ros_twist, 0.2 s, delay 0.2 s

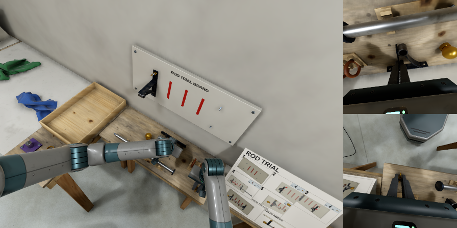R 601 -164 17, -1 0 -100, -7 100 0, 12. L 720 51 22, 57 3 -82, -5 100 0, 4. Base. Camera 231 -115 951, 56 25 -79, 56 -82 14

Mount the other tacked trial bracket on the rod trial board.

right_twist: {linear: {x: -0.011, y: 0.004, z: 0.100}, angular: {x: -0.03, y: -0.11, z: 0.22}}
right_gripper: {position: 0.007}
left_twist: {linear: {x: -0.016, y: -0.010, z: 0.094}, angular: {x: -0.11, y: -0.05, z: 0.01}}
left_gripper: {position: 0.000}
cmd_vel: {linear: {x: 0.000, y: 0.000}, angular: {z: 0.00}}
